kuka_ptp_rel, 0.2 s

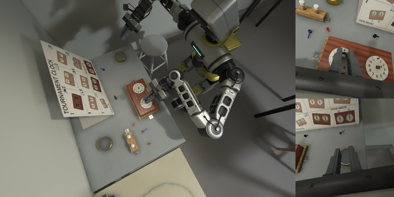R joints 82 88 -59 134 -108 62 42, 445 -298 954, 81 15 -57, 18 -98 -1, 18. L joints 87 37 -76 126 -135 98 82, 484 111 894, 76 3 -65, 4 -100 1, 13. Torso joints 226. Base. Camera 595 317 1578, -17 -29 -94, -89 45 2

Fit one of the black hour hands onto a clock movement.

R: PTP_REL {A1 -0.02, A2 0.04, A3 -0.01, A4 -0.02, A5 0.01, A6 -0.06, A7 -0.03}
L: PTP_REL {A1 -0.78, A2 0.38, A3 -0.43, A4 0.30, A5 -0.72, A6 -0.65, A7 0.13}
L: GRIP(8.6)
